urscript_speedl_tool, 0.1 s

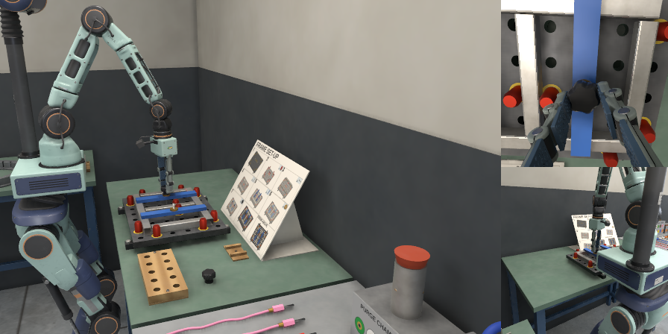R -311 540 1544, 1 100 0, -61 1 79, 35. Base. Camera 1454, 0 29 96, 100 1 0

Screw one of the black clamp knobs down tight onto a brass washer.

speedl(in_tool([-0.002, -0.001, -0.009, -0.05, -0.02, 0.01]), a=5)
rq_move(170)
set_base([0.000, 0.000, 0.00])
